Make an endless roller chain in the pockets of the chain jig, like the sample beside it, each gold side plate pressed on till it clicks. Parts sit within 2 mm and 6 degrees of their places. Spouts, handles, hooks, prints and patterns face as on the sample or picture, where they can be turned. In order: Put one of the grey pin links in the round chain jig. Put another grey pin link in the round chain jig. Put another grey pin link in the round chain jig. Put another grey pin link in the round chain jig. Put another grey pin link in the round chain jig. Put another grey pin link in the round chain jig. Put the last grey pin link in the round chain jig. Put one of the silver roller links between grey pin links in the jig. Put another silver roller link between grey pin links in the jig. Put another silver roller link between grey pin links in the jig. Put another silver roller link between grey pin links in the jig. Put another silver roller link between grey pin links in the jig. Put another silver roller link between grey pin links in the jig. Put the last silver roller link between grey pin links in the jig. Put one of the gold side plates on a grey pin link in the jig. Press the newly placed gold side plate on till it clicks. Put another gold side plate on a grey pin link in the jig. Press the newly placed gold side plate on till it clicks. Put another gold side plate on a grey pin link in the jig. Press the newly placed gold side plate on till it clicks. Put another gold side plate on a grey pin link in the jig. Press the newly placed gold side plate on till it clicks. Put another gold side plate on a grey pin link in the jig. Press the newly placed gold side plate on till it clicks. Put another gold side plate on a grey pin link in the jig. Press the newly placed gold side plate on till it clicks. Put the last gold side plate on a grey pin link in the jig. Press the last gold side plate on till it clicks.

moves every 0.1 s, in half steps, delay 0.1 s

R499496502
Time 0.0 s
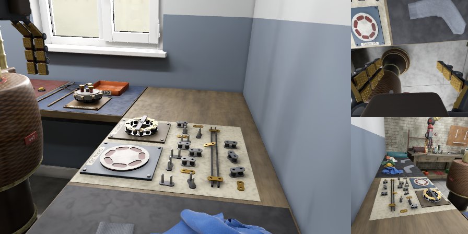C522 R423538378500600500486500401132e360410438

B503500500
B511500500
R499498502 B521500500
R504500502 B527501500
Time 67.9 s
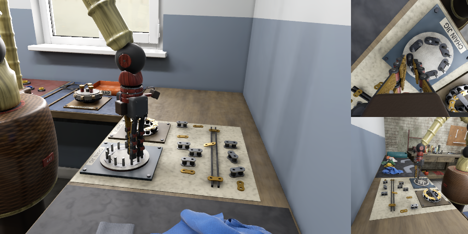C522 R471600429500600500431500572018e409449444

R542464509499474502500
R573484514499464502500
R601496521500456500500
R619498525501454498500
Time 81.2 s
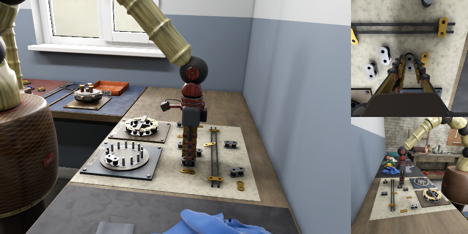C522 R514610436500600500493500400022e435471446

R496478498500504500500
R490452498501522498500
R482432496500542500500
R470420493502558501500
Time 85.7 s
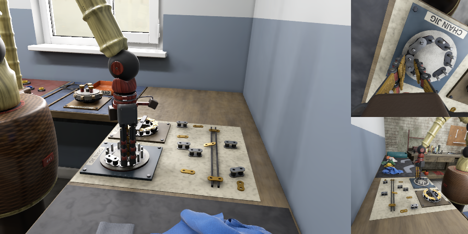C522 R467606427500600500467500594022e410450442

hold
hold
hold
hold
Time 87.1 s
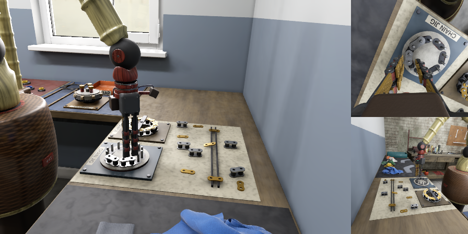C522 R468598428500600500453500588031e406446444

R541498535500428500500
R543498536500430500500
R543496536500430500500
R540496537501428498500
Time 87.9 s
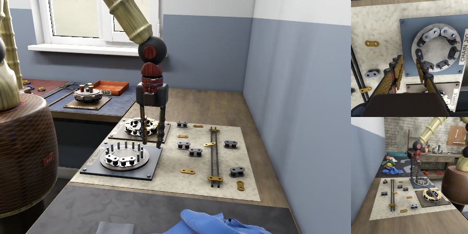C522 R486598443500600499400500507034e415451450

R543496536501428498500
R541496535503428499500
R541496535501428498500
R543498536500430500500
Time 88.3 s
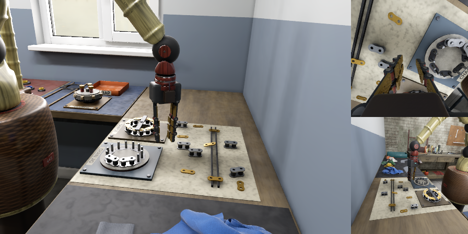C522 R495598450500600500410500457034e421454454

R545498537500430500500
R543504536501428498500
R539514534501428498500
R536520530501430498500
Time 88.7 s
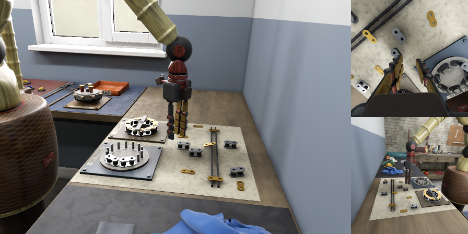C522 R504599458500600499443499418034e426459458

R528524524500438500500
R517524515500448500500
R506518507501468498500
R502508501501486498500
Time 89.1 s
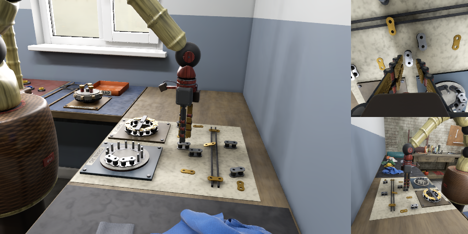C522 R511604464499600499484499401034e432465461

hold
hold
hold
R496508498
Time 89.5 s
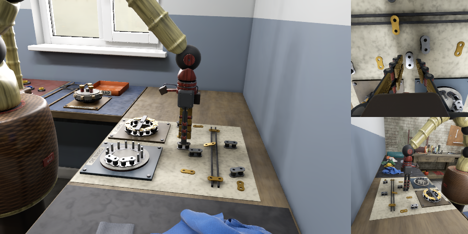C522 R511606464500600499491499400034e433466461

R496518498
R496520498
R499512497
hold
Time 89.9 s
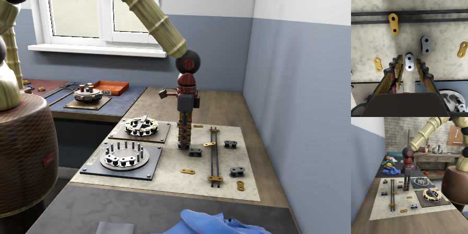C522 R511609464500600499490499400034e434468461

hold
R498496499501498498465
hold
R498496499500500500500
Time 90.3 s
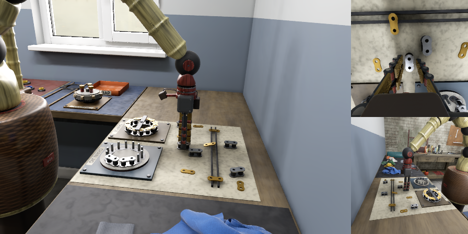C522 R511610464500600500491500400034e434468461

R498496499
hold
hold
hold
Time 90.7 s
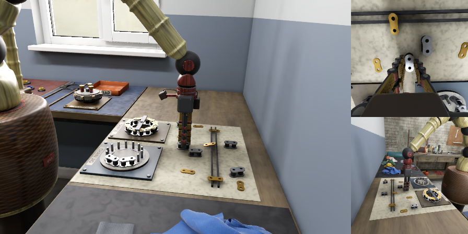C522 R511610464500600500491500400023e434468461

hold
hold
hold
hold
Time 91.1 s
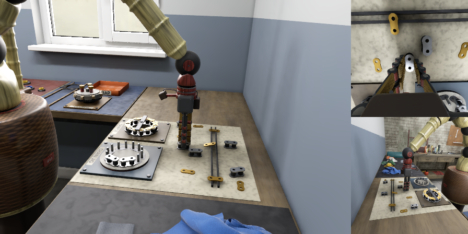C522 R511610464500600500491500400022e434468461

hold
R496488498
R495478497502506501500
R489456490500522500500
R481440484500542500500
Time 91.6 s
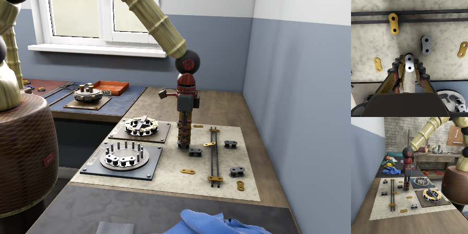C522 R511608464500600500490500401022e434467460

R466432473500558500500
R453442464502568501500
R445462457500572500500
R443482453500572500500
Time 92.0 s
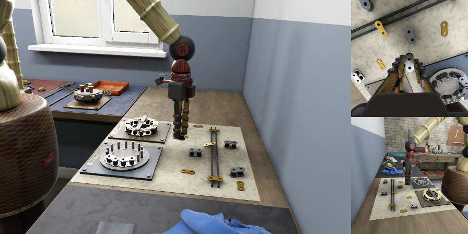C522 R505597459500600500453500412022e425458458

R441496452499572502500
R440498454501572503500
R442496455500572500500
R442496455500572500500
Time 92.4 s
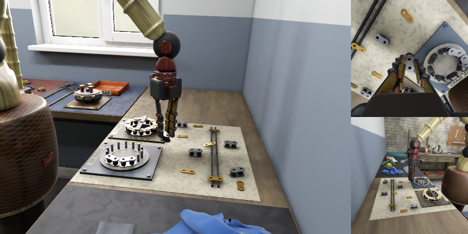C522 R493595450500600500415500447022e418452454

R440498454499572502500
R442498455499572502500
R451500459500570500500
R458504467500566500500
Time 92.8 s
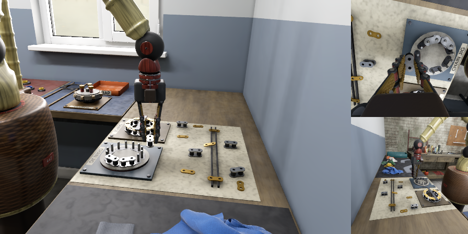C522 R481595441500600500400500496022e411448449

R472510480499550502500
R485510489499532502500
R495508496
R498504499500504500500
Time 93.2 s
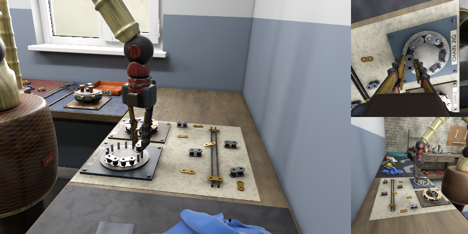C522 R475597436499600500405499532022e409448447

hold
hold
hold
hold
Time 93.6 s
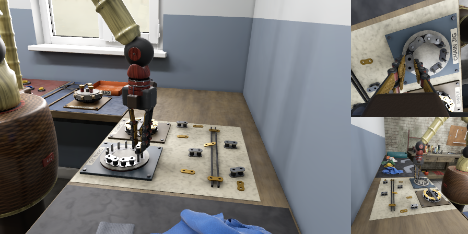C522 R475598436499600500406499534022e410448447

R497500496
R497502496
R497506496
R498508499
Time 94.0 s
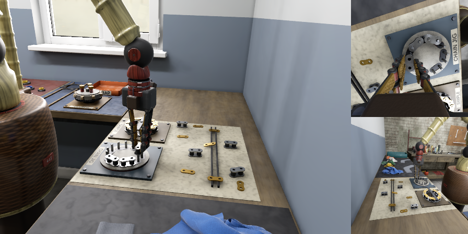C522 R475599436499600500406499534022e410449447

R498514499
R498518499
R498520499
R498518499
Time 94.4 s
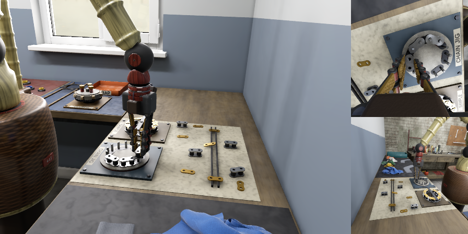C522 R475603436499600500406499534022e412450447

R498514499
R496510498
hold
hold
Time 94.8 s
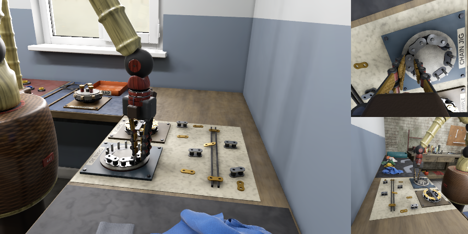C522 R475606435499600500406499534022e414453446

hold
R498498499500500500510
R498498499500500500509
hold
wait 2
